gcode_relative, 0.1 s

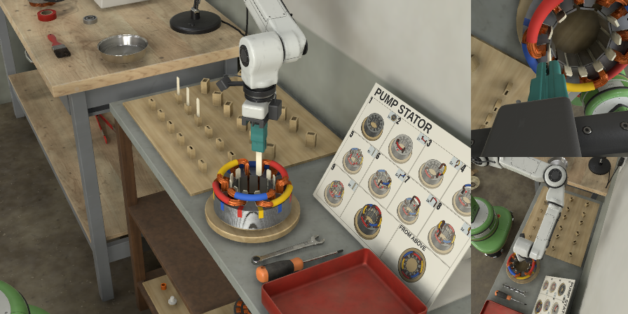R 626 -361 158, 0 0 -100, -78 -62 0, 2. Base. Camera -132 -1470 1007, 44 71 -55, 84 -54 -1

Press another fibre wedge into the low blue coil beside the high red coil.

G91 G1 X0.0 Y0.1 Z-4.6 A0.0 B0.0 C0.0 S0.0
